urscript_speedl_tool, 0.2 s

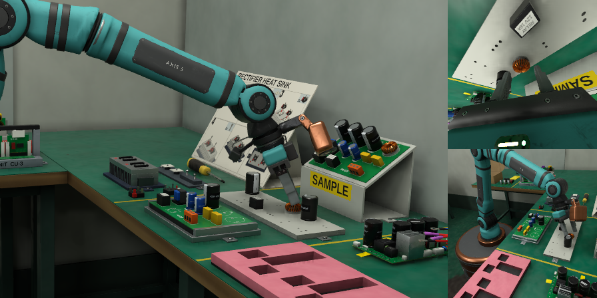R 170 393 1599, 44 90 -2, 4 0 100, 48. Camera 442, 1 18 98, 100 -4 0

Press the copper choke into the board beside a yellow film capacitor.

speedl(in_tool([0.025, 0.001, 0.043, 0.00, 0.00, 0.00]), a=5)
rq_move(144)
